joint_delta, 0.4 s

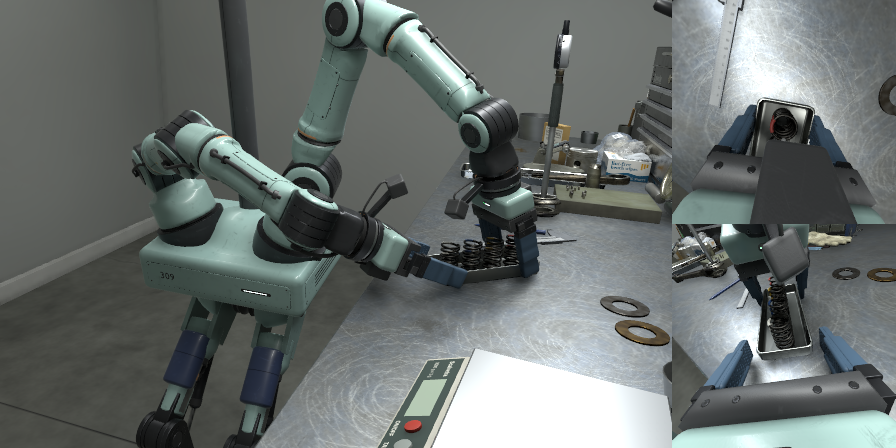R joints -48 76 17 46 35 59 85, 154 463 23, -59 70 -39, 76 64 0, 94. L joints 97 -8 35 110 -20 49 80, 67 569 19, -22 26 -94, 76 64 0, 75. Torso joints 254. Camera 946 559 337, -90 -29 -31, -32 95 4

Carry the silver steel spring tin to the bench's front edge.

R489515499480500498506470 L499499499501500499498489
